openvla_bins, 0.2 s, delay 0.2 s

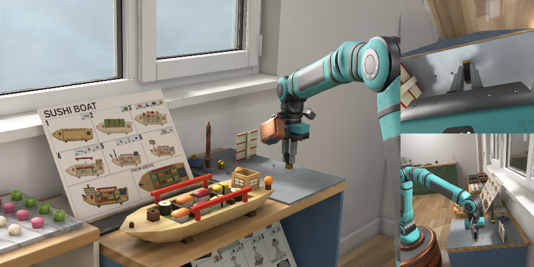R 280 80 1909, -2 97 26, 74 19 -64, 15. Camera 596, 2 -97 -25

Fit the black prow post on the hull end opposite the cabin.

128 123 127 128 128 128 20
